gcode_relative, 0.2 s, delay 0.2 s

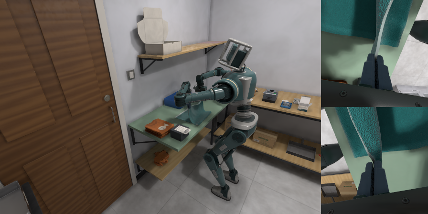R 366 -79 159, -14 -1 -99, 99 0 -14, 2. L 365 169 158, -16 1 -99, -99 0 16, 3. Base. Camera -310 1306 806, 60 -67 -43, -76 -65 -7

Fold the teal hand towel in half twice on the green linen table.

T1 G91 G1 X-0.5 Y0.2 Z-0.3 A0.1 B-0.3 C0.0 S0.0
T2 G91 G1 X0.3 Y0.5 Z0.1 A0.2 B-0.2 C0.0 S0.4
